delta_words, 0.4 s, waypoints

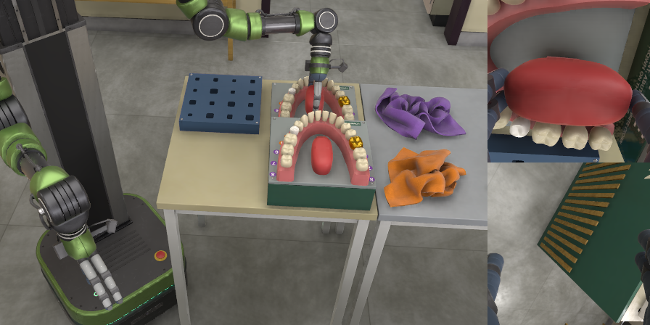R -289 990 611, 33 85 -41, 53 -53 -67, 126, tips 0 -75 146, 12 74 147, -12 74 147. L 233 1065 1348, -1 100 -1, -6 -1 -100, 111, tips 0 65 146, 12 -63 147, -12 -63 147. Base. Camera 1153, 1 71 70, 100 -1 0

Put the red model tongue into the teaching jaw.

R right 0 tipaway 0 L right 10 down 32 away 9 tipright 1 close 15t500476503i500521502m500521502 B500500500
